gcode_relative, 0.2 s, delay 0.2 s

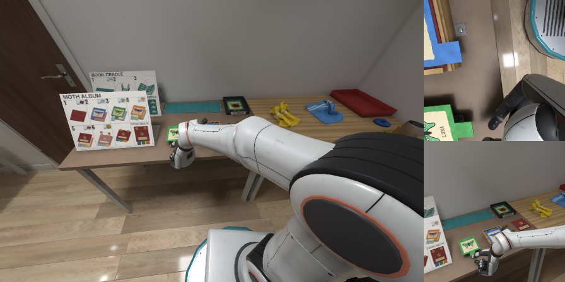R 500 383 51, 54 74 -40, -23 -33 -92, 4, tips 21 48 177, 22 85 179, 9 62 106, -14 57 94, -30 55 84. Base. Camera 22 162 594, 71 4 -70, 6 -100 0

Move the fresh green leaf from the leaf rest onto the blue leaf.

G91 G1 X0.0 Y0.0 Z0.0 A0.0 B0.0 C0.0 S4.5
